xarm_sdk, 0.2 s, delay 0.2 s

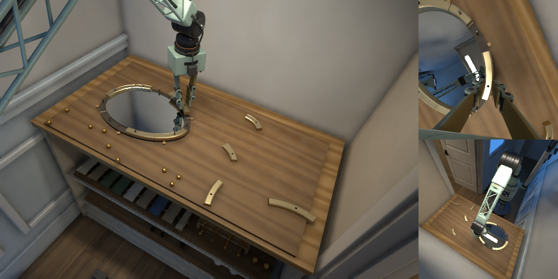R 945 -8 71, 0 0 -100, 82 -57 0, 26. Base. Camera 168 -455 817, 63 25 -73, 47 -88 10
arm.set_servo_cartesian([945.5, -8.2, 70.6, -180.0, -0.3, 55.1])
arm.set_gripper_position(124)
base.move(0.0, 0.0, 0.0)

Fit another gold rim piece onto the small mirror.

arm.set_servo_cartesian([945.5, -8.2, 60.8, -180.0, -0.3, 55.1])
arm.set_gripper_position(77)
base.move(-0.1, -0.1, 0.0)
